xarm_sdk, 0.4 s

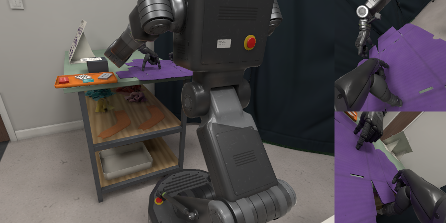R 674 -147 832, 36 22 -91, 48 79 38, 29, tips 16 16 107, 16 77 107, 6 44 74, -10 40 66, -21 39 59. L 568 59 833, 1 -1 -100, -11 99 -1, 70, tips 15 12 122, 15 -102 125, 6 -43 74, -10 -40 66, -21 -39 60. Base. Camera -611 444 1148, 83 -35 -44, -38 -93 2
right.set_servo_cartesian([673.6, -147.2, 832.3, 157.3, 10.2, 144.5])
right.set_gripper_position(257)
right.move_thumb(16.1, 16.4, 106.7)
right.move_index(16.2, 77.1, 107.1)
right.move_middle(6.1, 43.7, 74.1)
right.move_ring(-9.7, 40.4, 65.8)
right.move_little(-21.4, 39.1, 59.5)
left.set_servo_cartesian([568.1, 58.8, 833.4, -179.3, 0.3, -173.9])
left.set_gripper_position(620)
left.move_thumb(15.0, 12.4, 122.4)
left.move_index(15.1, -101.8, 124.5)
left.move_middle(6.0, -43.4, 74.4)
left.move_ring(-9.8, -40.5, 65.8)
left.move_little(-21.5, -39.2, 59.6)
base.move(0.0, 0.0, 0.0)

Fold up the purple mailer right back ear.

right.set_servo_cartesian([673.6, -125.6, 862.4, 163.1, 10.5, 145.5])
right.set_gripper_position(255)
right.move_thumb(16.1, 16.3, 106.4)
right.move_index(16.2, 77.2, 107.2)
right.move_middle(6.1, 43.8, 74.4)
right.move_ring(-9.7, 40.5, 66.5)
right.move_little(-21.2, 39.1, 59.9)
left.set_servo_cartesian([567.4, 61.9, 821.3, -180.1, 0.1, -173.7])
left.set_gripper_position(485)
left.move_thumb(13.8, 7.6, 123.1)
left.move_index(16.1, -90.8, 127.6)
left.move_middle(5.9, -43.5, 73.9)
left.move_ring(-9.9, -40.6, 65.4)
left.move_little(-21.1, -39.2, 59.2)
base.move(0.0, 0.1, 0.0)
